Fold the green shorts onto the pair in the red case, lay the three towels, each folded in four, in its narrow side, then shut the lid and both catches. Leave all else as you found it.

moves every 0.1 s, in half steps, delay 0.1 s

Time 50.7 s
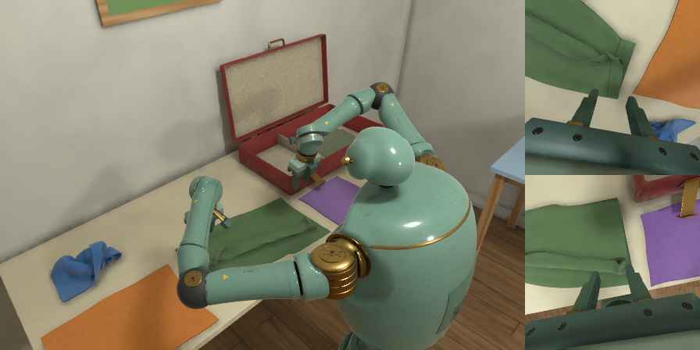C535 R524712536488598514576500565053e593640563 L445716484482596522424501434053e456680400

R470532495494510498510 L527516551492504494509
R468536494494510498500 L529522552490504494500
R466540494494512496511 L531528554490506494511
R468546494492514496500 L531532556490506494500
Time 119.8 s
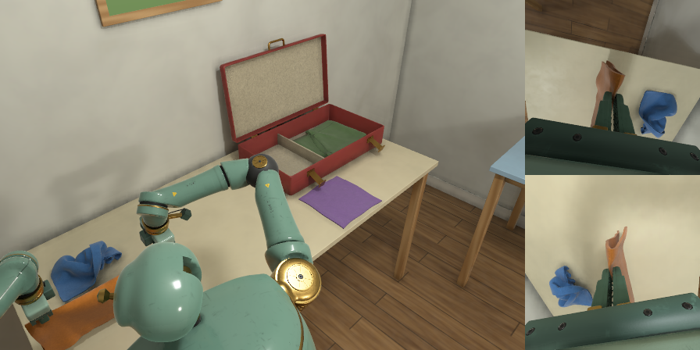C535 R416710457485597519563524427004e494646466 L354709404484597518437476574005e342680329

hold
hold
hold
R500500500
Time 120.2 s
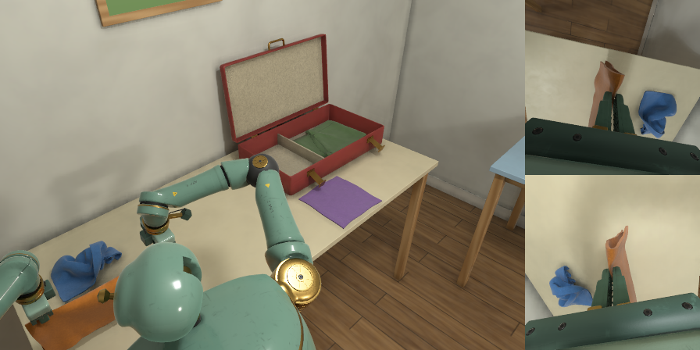C535 R416710457484597518563524427004e494646466 L354710404483597518437476574005e342680330

hold
hold
hold
L500498500
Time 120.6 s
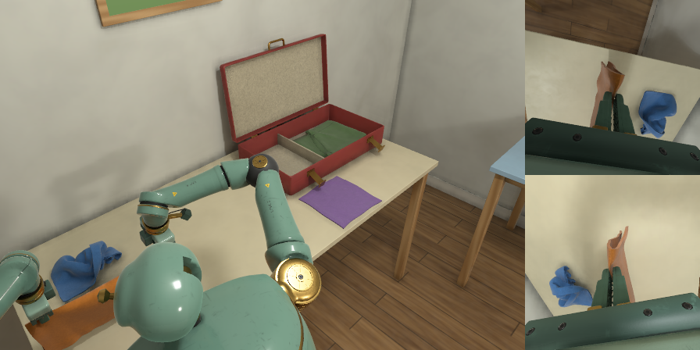C535 R416710457485597518563524427004e494646466 L354710404483597518437476574005e342680330

hold
hold
hold
hold
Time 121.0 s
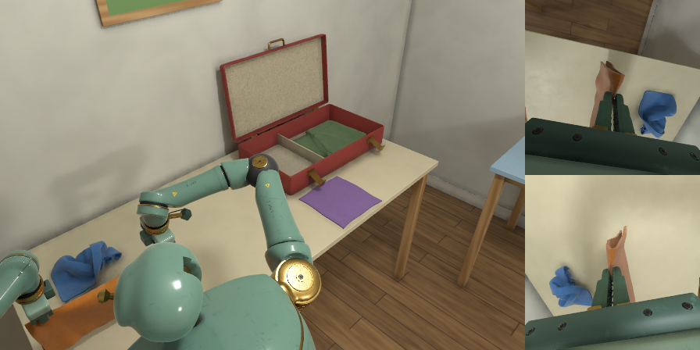C535 R416710457485597518563524427004e494646466 L354710404483597518437476574005e342680330

hold
hold
hold
hold
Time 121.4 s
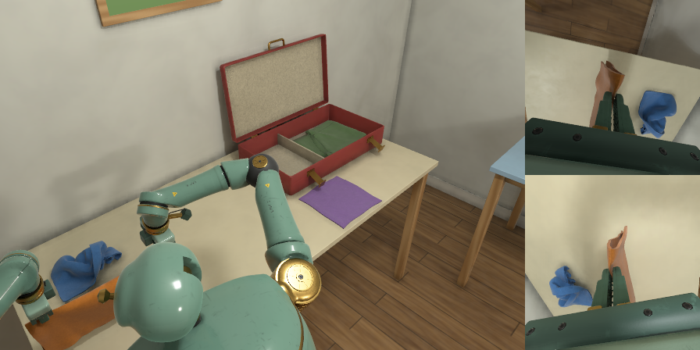C535 R416710457485597518563524427004e494646466 L354710404483597518437476574005e342680330

hold
hold
hold
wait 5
B500496500
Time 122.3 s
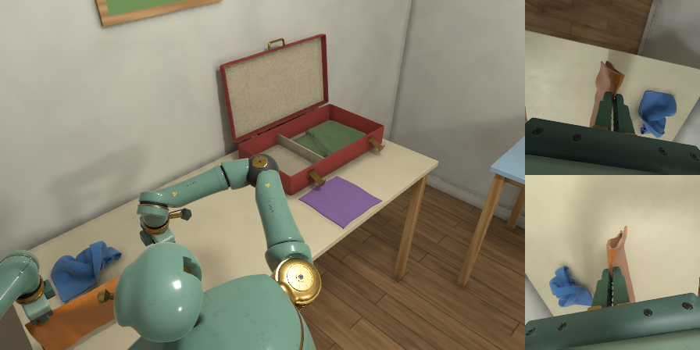C535 R416710457485597518563524427004e494646466 L354710404483597518437476574005e342680330

B500489500
B501481500
B501473500
B501466500
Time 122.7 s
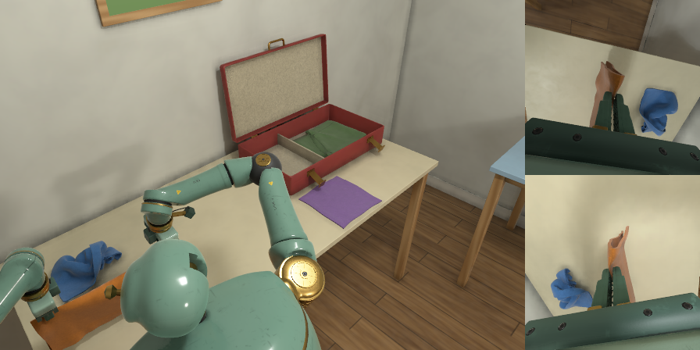C535 R419710460485597519563524427004e497646470 L357710407483597518437476574005e345680333

B501460500
B502454500
B502448499
B502443499
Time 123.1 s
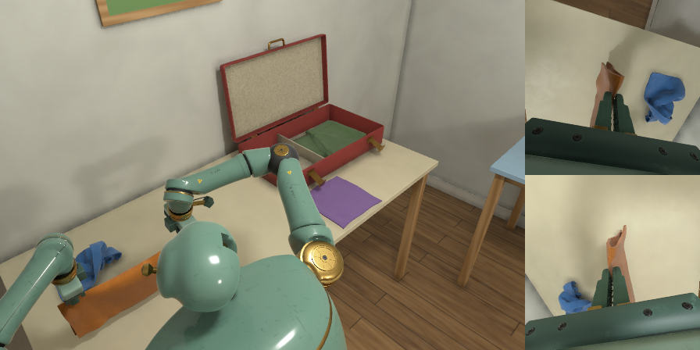C535 R434710474485597519563524427004e515646486 L372710421483597518437476574005e362680349

B502440500
B502437500
B502435500
B502435500
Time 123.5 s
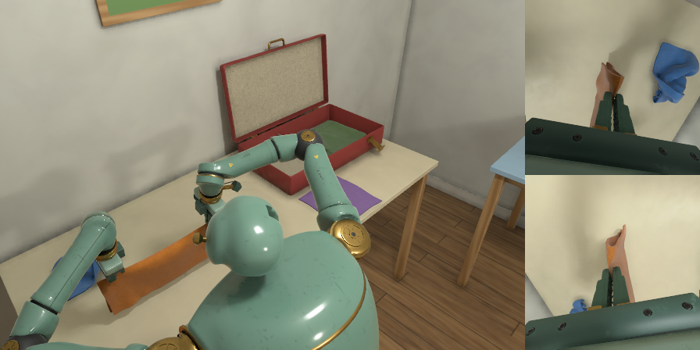C535 R452710490485597519563524426004e530646500 L390710438483597518437476574005e377680363

B503434500
B503436499
B502437499
B502440500
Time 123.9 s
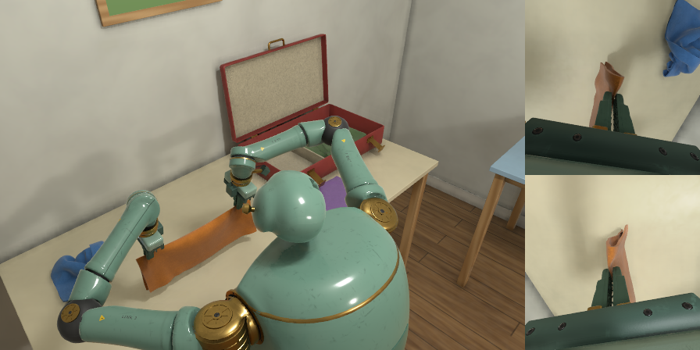C535 R476710513485597518563524426004e556646524 L414710460483597518437476574005e404680388

B502445500
B501450500
B501455500
B502462500
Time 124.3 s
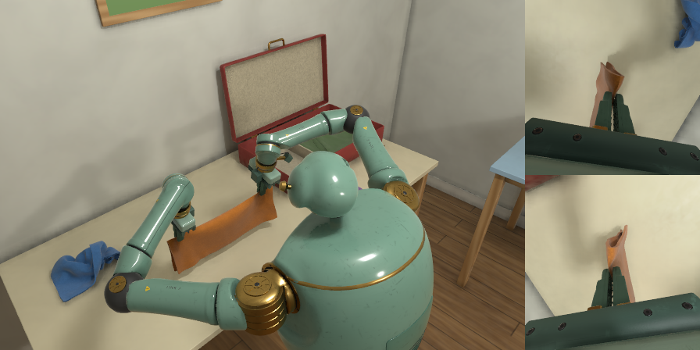C535 R491710527485597518563524426004e569646536 L430710475483597518437476574005e417680400

B501469500
B501475500
B501483500
B500491499
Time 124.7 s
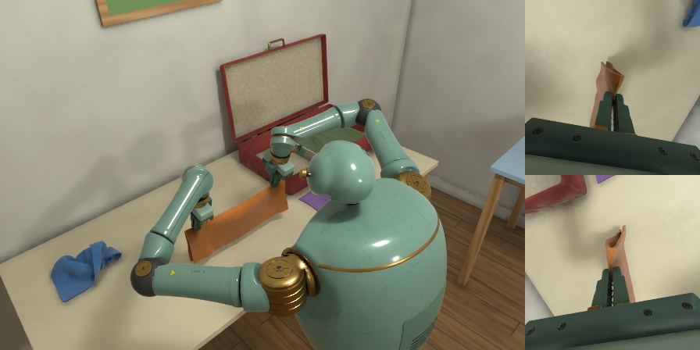C535 R502710537485597518563524426004e580646546 L440710484483597518437476574005e428680410

hold
hold
hold
hold
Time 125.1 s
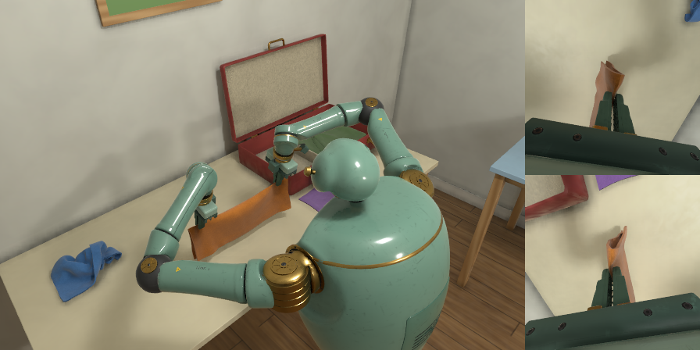C535 R504710539485597519563524426004e582646547 L442710486483597518437476574005e429680412

hold
hold
hold
R491500512502500502500 L491500512502500502500
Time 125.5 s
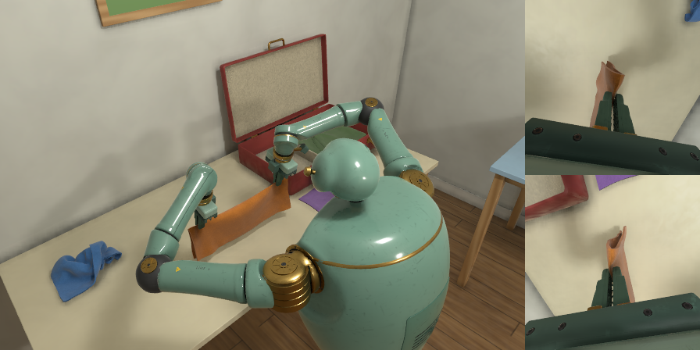C535 R504710539485597519563524426004e582646547 L442710486483597518437476574005e429680411

R481500523504500502500 L481500523
R477500529504500502500 L475500529504500502500
R474500531504500504500 L475500529
R474500531506500504500 L475502529504500504500
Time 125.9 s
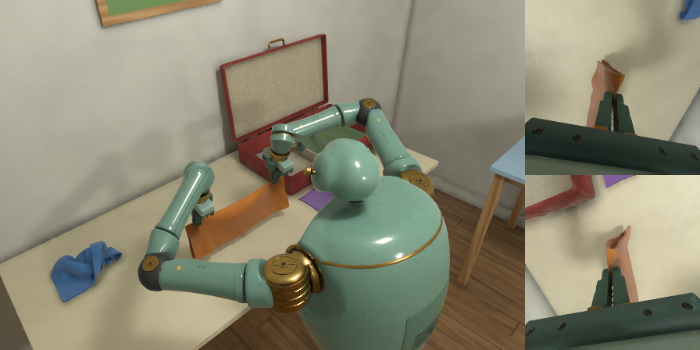C535 R500710543484597520563526427004e580647547 L438710490482596519437474573005e430681414

R474502531506500504500 L474502533506500504500
R472504531506500506500 L474504533506500504500
R472504533506500506500 L474504531506500504500
R474504533506500506500 L475506529508500504500
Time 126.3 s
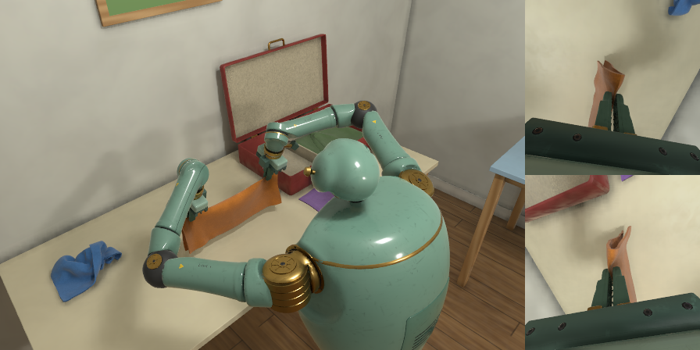C535 R494711550481595523562530428004e576649547 L432710497480595522438470573005e431683419

R477504529506500504500 L475506529508500506500
R479506527508500504500 L477506527506500506500
R479508525508500506500 L481510525506500504500
R483512521506500506500 L483512521508500506500e508524508
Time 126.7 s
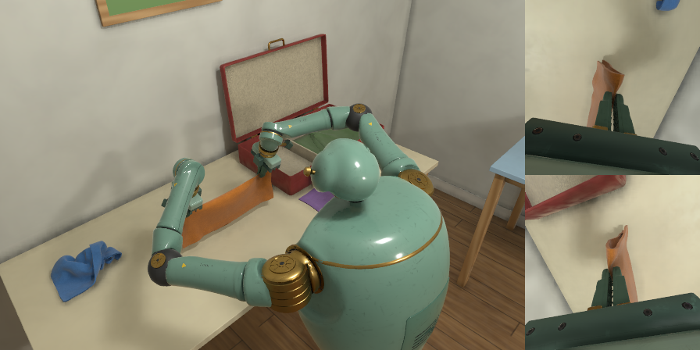C535 R489713557478594527561535429004e573651547 L427712504477594526439465571005e433686422

R485516519506500506500 L485514519508500506500
R487524515508500506500 L487524515506500504500
R489530513506500504500 L487532511506500504500
R494532508506500504500 L494534506508500506500
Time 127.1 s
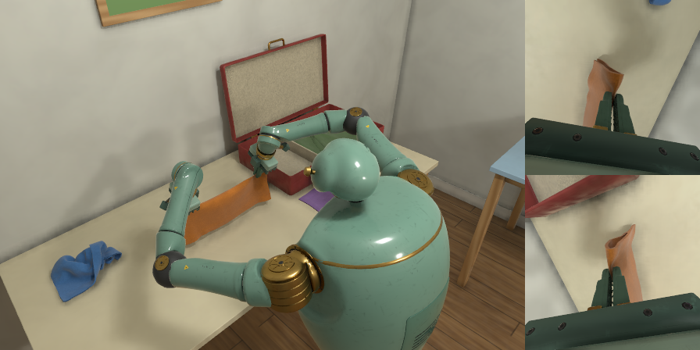C535 R485717561474591531559541430004e571655547 L423716508474592530440460570005e434691424

R502532496508500506500 L504532498508500506500
R517530479508498508500 L519528479508500506500
R532526464508500508500 L530526463508500506500
R538526454508500506500e526496507 L538526456508500506500
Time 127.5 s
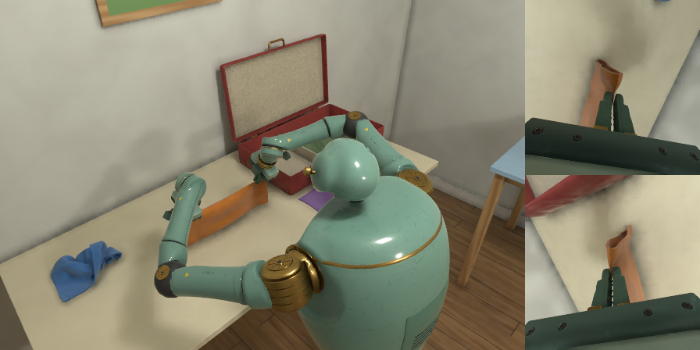C535 R485724560469589535557547433004e573659549 L424724508470589535442454567005e435697419

R538526454508500506500 L538526454508500506500
R534526460508500506500 L534526460508500506500
R528526465508500504500 L530526465508500506500
R526526469508500504500 L526526467508500504500
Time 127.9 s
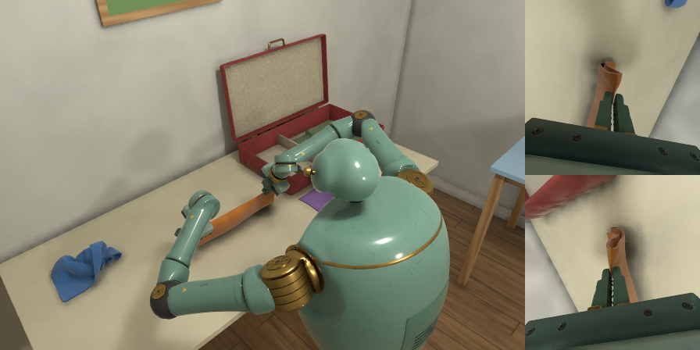C535 R494730551465584540555554436004e578659550 L432730498465584541445446564005e434702408

R524524469506500506500 L524524469506500504500
R523526471506500506500 L523524473506500506500
R523526473508500504500e506532506 L523526475506500506500
R521524475508500504500e506538506 L521524475506500504500
